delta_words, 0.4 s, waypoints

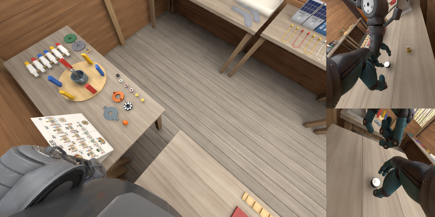R 78 855 -434, -1 100 0, -29 -1 96, 55, tips 15 12 124, 24 81 126, 6 81 125, -10 40 66. L -17 780 -407, -1 100 0, -99 -1 12, 18, tips 17 -24 107, 17 -70 108, 6 -43 74, -10 -40 66. Base. Camera 927, 0 94 33, 100 0 0

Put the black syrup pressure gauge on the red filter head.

R left 3 down 2 near 1 tipaway 0 open 1t500500500i500500500m500501500r500500499 L right 0 close 1t501500501m500500499r500500500 B500500500
